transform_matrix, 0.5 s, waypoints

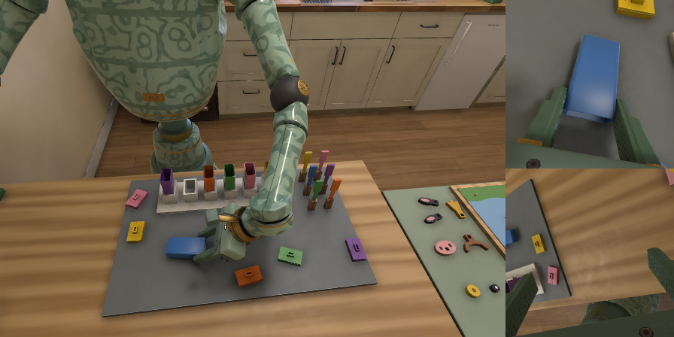R 427 -278 245, 30 37 -88, 0 -92 -39, 110. L 526 162 34, -3 -70 -71, -100 3 2, 45. Base. Camera 850 251 626, -69 4 -72, 1 100 4
right matrix: 0.955 -0.002 0.297 0.427 -0.119 -0.920 0.374 -0.278 0.273 -0.392 -0.878 0.245; gripper: 0.110
left matrix: -0.011 -0.999 -0.035 0.526 -0.711 0.032 -0.702 0.162 0.703 0.017 -0.711 0.034; gripper: 0.045
base: 0.000 0.000 0.000

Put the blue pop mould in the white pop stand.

right matrix: 0.955 -0.002 0.298 0.427 -0.119 -0.920 0.374 -0.278 0.273 -0.392 -0.878 0.246
left matrix: 0.012 -0.998 -0.060 0.488 -0.885 0.017 -0.465 0.156 0.465 0.059 -0.883 0.129; gripper: 0.042
